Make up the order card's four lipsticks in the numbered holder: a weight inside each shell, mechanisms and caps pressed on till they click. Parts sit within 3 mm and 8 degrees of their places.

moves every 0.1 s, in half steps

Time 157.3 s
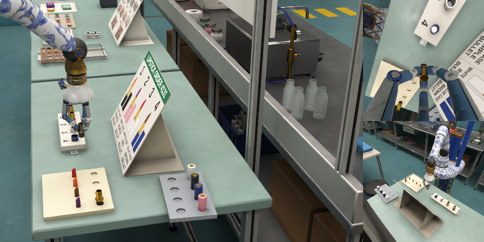C525 R417686647500600500597500524012t500487646i512507646m488507646e363574611

R461490605
R461492605
R462492603
R464494600
R465498593
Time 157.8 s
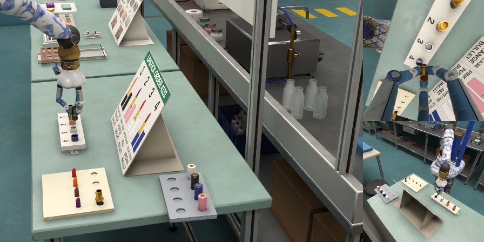C525 R408684674500600500597500524012t500487646i512507646m488508646e361577623

R473508572
R484518542
R494518518
R500510504
hold
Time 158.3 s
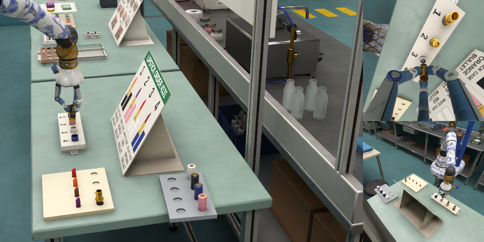C525 R405687683500600500597500524012t500487646i512507646m488508646e361581629

hold
Rt500511494i485493491m514491492
hold
hold
hold
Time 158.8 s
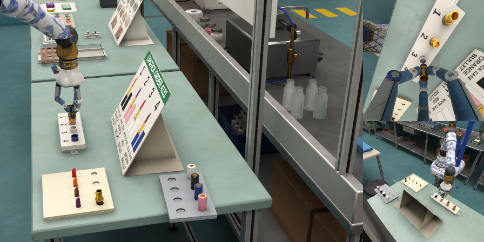C525 R405687683500600500597500524012t500487646i512507646m487507646e362581629

R498516499
R497534498
R497542498
R498536499
R499522497
